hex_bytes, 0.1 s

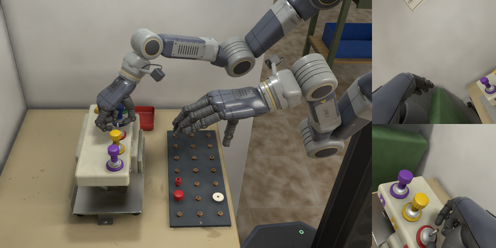R -156 694 858, 6 99 -8, -84 0 -55, 17, tips 17 24 106, 17 69 108, 6 43 74, -10 41 66, -22 39 59. L 54 523 641, -47 88 -7, 87 47 13, 96, tips 15 12 123, 21 -106 124, 4 -106 125, -13 -107 122, -28 -104 102. Base. Camera 1661, 2 62 79, 100 -4 0

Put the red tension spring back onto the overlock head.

811800775800800800D428008137FA8017ED7FA800800800800800800800800800800800800800800800000800800800800800800800800800800800800800800800800800800
